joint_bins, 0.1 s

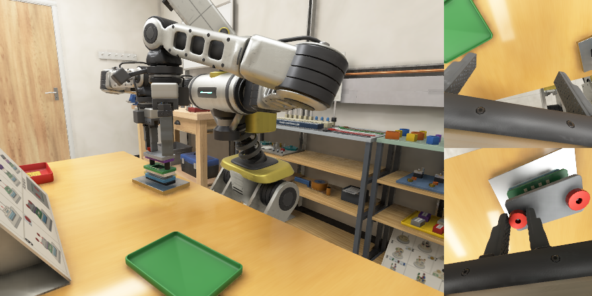R joints 97 25 -87 127 99 -91 94, 283 -45 115, 0 0 -100, -15 99 0, 24. L joints 98 63 -76 125 -74 105 -138, 334 235 180, 0 0 -100, -39 -92 0, 110. Torso joints 306. Base. Camera 531 752 290, -52 -82 -22, -84 54 0

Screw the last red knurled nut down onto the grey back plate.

131 128 126 128 129 130 146 1 128 128 128 128 128 128 128 255 127 128 128 128
